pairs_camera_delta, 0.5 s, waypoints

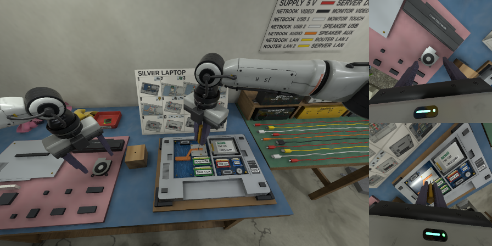R 59 60 495, 0 71 71, 72 50 -49, 17. L -319 137 494, 0 70 71, 66 -53 53, 82. Base. Head 0 45. Camera 1335, 0 -71 -71

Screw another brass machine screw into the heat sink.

R: position x=+5 y=+5 z=-5 rotation rx=-0.1 ry=-44.7 rz=-45.2 grip=-17 | L: position x=+0 y=+0 z=+0 rotation rx=+0.1 ry=-0.2 rz=+0.0 | base forward=+0 left=+0 turn_left=+0.0
